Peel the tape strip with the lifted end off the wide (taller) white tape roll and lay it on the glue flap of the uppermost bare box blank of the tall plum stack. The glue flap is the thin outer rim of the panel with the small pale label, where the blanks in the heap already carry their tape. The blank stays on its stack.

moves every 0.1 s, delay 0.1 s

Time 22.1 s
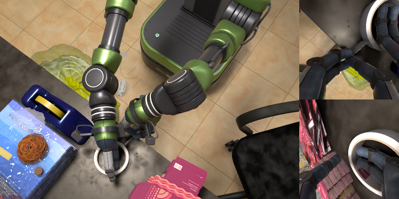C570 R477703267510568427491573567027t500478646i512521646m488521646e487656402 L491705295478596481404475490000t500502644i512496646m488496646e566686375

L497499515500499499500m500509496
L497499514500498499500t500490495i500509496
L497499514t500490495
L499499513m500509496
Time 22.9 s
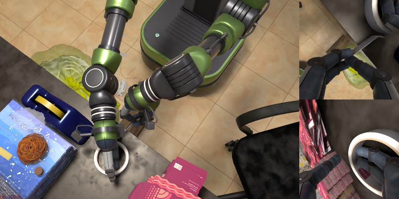C570 R477703267510568427491573567027t500478646i512521646m488521646e487656402 L492704305479596480404476488000t500501644i512497646m488496646e568690381

L511492511
hold
hold
hold
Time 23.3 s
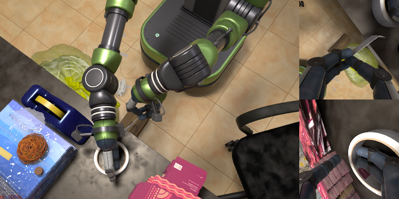C570 R477703267510568427491573567026t500478646i512521647m488521647e487656402 L495702307479596480404476488000t500501644i512497646m488496646e570691383

Rm500500499
hold
R501497504 L502495501497501499500
R501487505 L506488503491504495500
R502477507i500499500m500501500 L510480505485506492500
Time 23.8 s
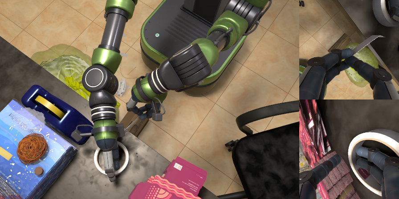C570 R477703267510568427491573567026t500478646i512521646m488521646e488657402 L495702307479596479403476489000t500501644i512497646m488496646e570691383

R503468509 L513475507481508489500
R506462514i500501500 L518470506477510486500
R509455520 L524466504471513482500
R512450526 L532462500466516477500
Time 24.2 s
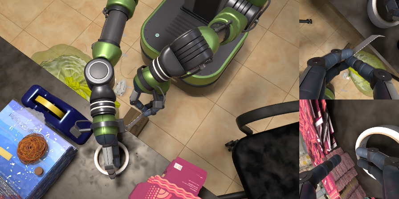C570 R478694270510567427491574566026t500478646i512520646m488521646e489665408 L500694308487591461401487502000t500501644i512497646m488496646e570692387

R514447532 L537461497464518473500
R515450534 L540461492463519470500
R514457532 L542465488464520468500
R511469525 L542468484466521466500
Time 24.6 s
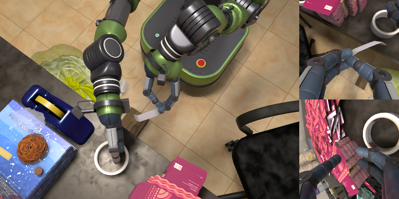C570 R482678279510567426491574566027t500478646i512521646m488521646e492673415 L511682306500571430404519520000t500501644i512497646m488496646e573694392

R507481516 L541472480467521465500
L539476478469522463500
L536480475471522461500
L534483473473522460500
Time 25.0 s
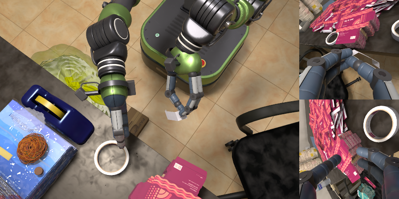C570 R484672284510567426491574566027t500478646i512521646m488521646e493675417 L526672298502538408429566526000t500501644i512497646m488496646e578696395

L529486472475522459500
L525489471477522458500
L521492471480522456500
L516495470482521455500
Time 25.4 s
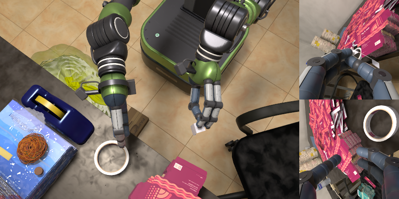C570 R485672284510567426491574566027t500478646i512521646m488521646e493675417 L533668289492517402465592519000t500501644i512497646m488496646e582697396

L511497470485521454500
L506500471487521453500
L502501472490520452500
L499502475493519454500
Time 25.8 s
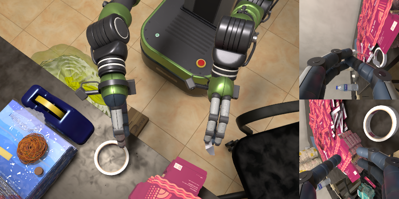C570 R485672284510567426491574566027t500478646i512521646m488521646e493675417 L536667279475508404516599504000t500501644i512497646m488496646e581696393

L498503480495515461500
L497503484497512467500
L496503488499510472500
L495502489500509474500
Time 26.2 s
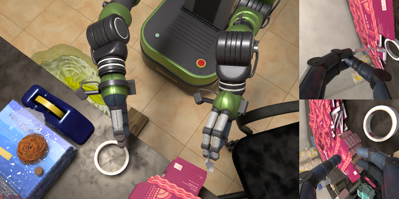C570 R485672284510567426491574566027t500478646i512521646m488521646e493675417 L536669273464516408555583493000t500501644i512497645m488496646e579694387

L495502491501508475500
L495501492501507478500
L497500495501505485500
hold
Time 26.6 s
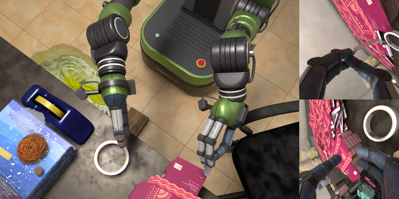C570 R485672284510567426491574566027t500478646i512521646m488521646e493675417 L534670269462527412574566488000t500501644i512497646m488496646e576692383

hold
hold
hold
L499507502500504500500
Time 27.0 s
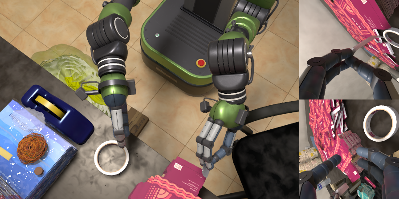C570 R485672284510567426491574566027t500478646i512521646m488521646e493675417 L534670269461529412577563487000t500501644i512497646m488496646e576692382

L498514502501507500500
L498517502501507501500
L499515501501505500500
L499512501
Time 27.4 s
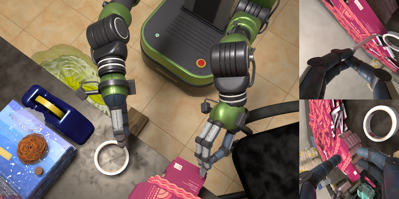C570 R485672284510567426491574566027t500478646i512521646m488521646e493675417 L533674269456530415576563483000t500501644i512497645m488496646e578693384

L498510502499501498500
L497509503498500496500
L496508504496500494500
L494508505495500491500
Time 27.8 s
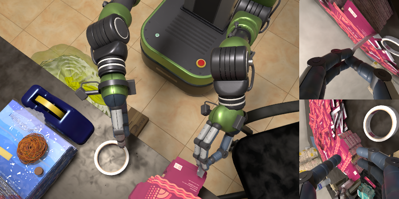C570 R485672284510567426491574566027t500478646i512521646m488521646e493675417 L533677269456530415577561482000t500501644i512497646m488496646e578694386

L492508506494500488500
L488509507493500487500
L485509509492500486500
L484510509492500486500
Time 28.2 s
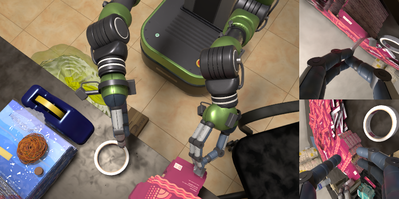C570 R485672284510567426491574566027t500478646i512521646m488521646e493675417 L530680271460530414584550478000t500501644i512497645m488496646e578694389

L485510509492500486500
L486511509493500487500
L486512508493500487500
L488512507494500488500
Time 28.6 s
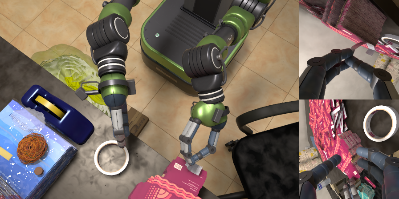C570 R485672284510567426491574566027t500478646i512521646m488521646e493675417 L526684273464529411590535475000t500501643i512497645m488496646e577695392

L490511507494500489500t500491495i500507496
L493507505496500492500t500497498i500502498m500503498
Lt500508501i500493500m500494500
Lt500516502i500487501m500488501
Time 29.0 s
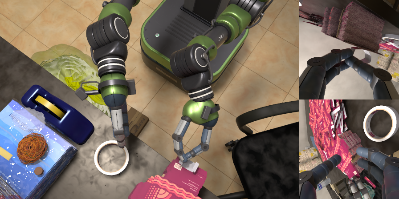C570 R485672284510567426491574566027t500478646i512521646m488521646e493675417 L523687275467527410593523473000t500502643i512496645m488495646e576695393

Lt500517502i500486501m500488501
Lt500513501i500489501
Lt500505500i500495500
Lt500501500i500499500
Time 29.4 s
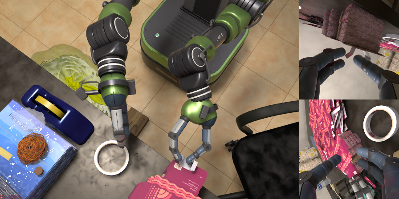C570 R485672284510567426491574566027t500478646i512521646m488521646e493675417 L522687275467527410594523473018t500519645i512483646m488484647e576695393

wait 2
L499499502
L499498502
L498497503
L497495503
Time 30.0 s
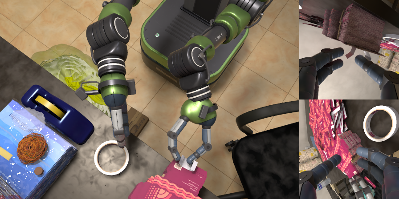C570 R485672284510567426491574566027t500478646i512521646m488521646e493675417 L522687275467527410594523473019t500519645i512483646m488483647e576695393

L498494503500500501500t500501500i500499500m500499500
L501492507503498507500
L505491511507496513500t500502500i500498500m500498500
L508492513511494518500m500498500
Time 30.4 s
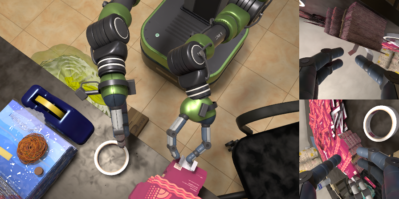C570 R484672284510567426491574566027t500478646i512521646m488521646e493675417 L522685276467528410593529475021t500520645i512482646m488482647e576695393

L509493513512494521500t500502500i500497500m500497500
L509496511513493522500m500498500
L509498509513493522500t500502500i500497500m500498500
L509500507513493522500t500502500
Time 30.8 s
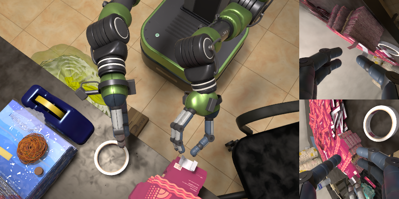C570 R485672284510567426491574566027t500478646i512521646m488521646e493675417 L525684280467532411585552487025t500522645i512479646m488479647e576695393

L509501505513493522500t500503500i500498500m500498500
L508503503513493522500t500502500m500498500
L508504501513493522500t500502500i500498500m500497500
L506506499513493522500
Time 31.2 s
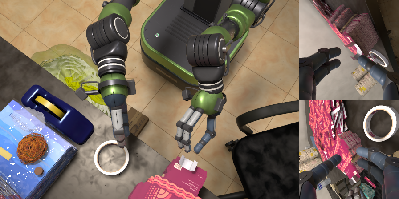C570 R485672284510567426491574566027t500478646i512521646m488521646e493675417 L528685281465536413570571502030t500524645i512477646m488477647e577695391

L506507497514493522500t500502500i500497500m500497500
L504507495513493522500t500502500
L503507494513493522500t500503500i500497500m500498500
L501508492513493522500t500502500
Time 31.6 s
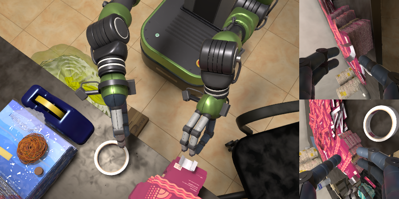C570 R485672284510567426491574566027t500478646i512521646m488521646e493675417 L529688279463540416550585518035t500527645i512474646m488474647e578694388

L499508490513494522500t500502500i500498500m500498500
L497508488513494522500
L496507487513494521500t500501500
L496505491509495516500
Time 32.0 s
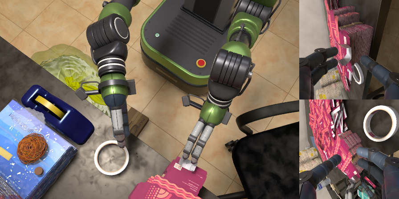C570 R485672284510567426491574566027t500478646i512521646m488521646e493675417 L528691275459542419525590535039t500528645i512473646m488473647e579693383

L498502495
L499500499502499504500
hold
hold
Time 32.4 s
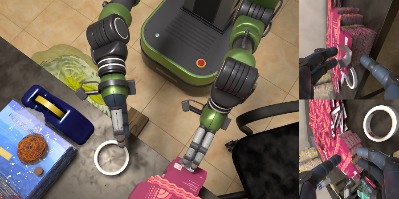C570 R485672284510567426491574566027t500478646i512521646m488521646e493675417 L528692274458542420519591538039t500529645i512473646m488473647e579692382

hold
hold
hold
L500494502
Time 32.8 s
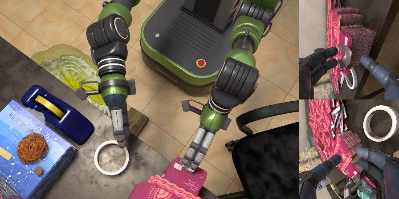C570 R485672284510567426491574566027t500478646i512521646m488521646e493675417 L528692274458542420519591538039t500529645i512473646m488473647e579692382

R503499502t500496500i500505500m500504500 L502490503500501500500
R519501502501499500500t500487500i500513500m500513500 L507488507499507501500
R537505502502497500500t500486500i500514500m500514500 L514488511498514502500
R552509501502496501500 L522489513498519503500
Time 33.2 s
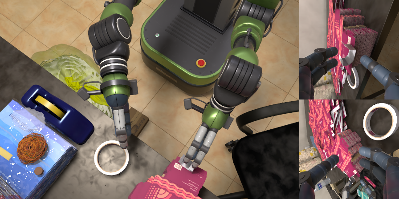C570 R489673284511568427490574567046t500468646i512530647m488531647e494675418 L529689275453542422521591536039t500529645i512473646m488473647e580693382

R558512499503495501500 L527490513497522503500
R559515496503494501500 L531491511497523503500
R557519493504494501500 L533493509497524503500
R554523490504493501500 L535494505497524503500
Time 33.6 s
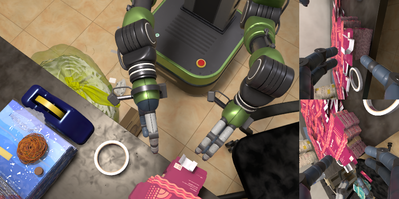C570 R507678283514570430486571569055t500463646i512535647m488536646e501675417 L538686279434538435526593528039t500529645i512473646m488473647e586693383

R549526489504493501500 L536495503497524503500
R538527491504492501500 L536497499497523503500
R527524493504493500500 L535499496498523503500
R514517497503495500500 L532500491497523503500
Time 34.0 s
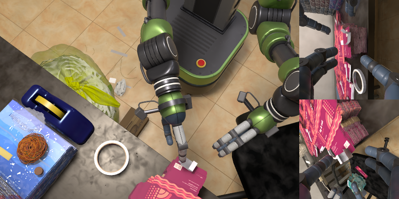C570 R520686279518574435479568571055t500463646i512535646m488536646e505672413 L548685279418534453528594518039t500529645i512473646m488473647e592692378

R507509499 L529502489497522503500
L520501491498516502500
L512500495499510501500
hold
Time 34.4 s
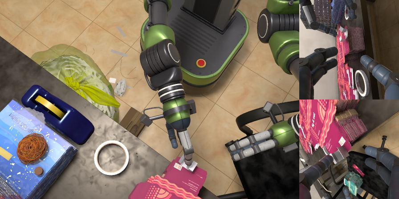C570 R522689278520575436478567571055t500463646i512535646m488536646e505671413 L556686276410531470529595510039t500529645i512473646m488473647e596688370

hold
hold
hold
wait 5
R499505501
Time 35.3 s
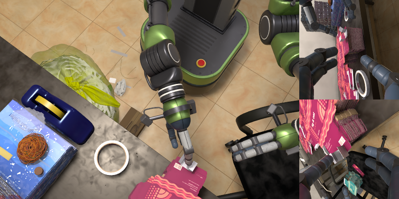C570 R522689279520575436478567571055t500463646i512535646m488536646e505671413 L556686276409531471529595510039t500529645i512473646m488473647e596688369

R498511500
R498515500
R498515500
R499514500
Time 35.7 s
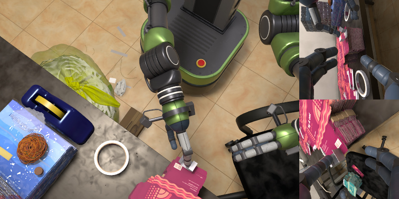C570 R522694278520575436478567571055t500463646i512535646m488536646e505671413 L556686276409531471529595510039t500529645i512473646m488473647e596688369

R499511501
R499509501
R499507501
hold
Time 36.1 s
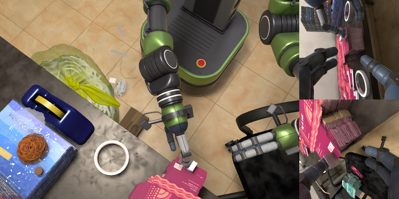C570 R521697278520574436478567571056t500463646i512535646m488536646e505671413 L556686276409531471529595510039t500529645i512473646m488473647e596688369

R500502502
Rt500501500
hold
R500497501
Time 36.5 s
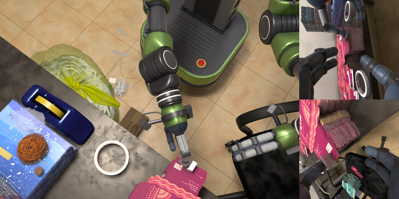C570 R521697278520574436478567571057t500462646i512535646m488536646e505672413 L556686276409531471529595510039t500529645i512473646m488473647e596688369

R501495500t500502500
R503495498
R505496497t500502500
R505500497
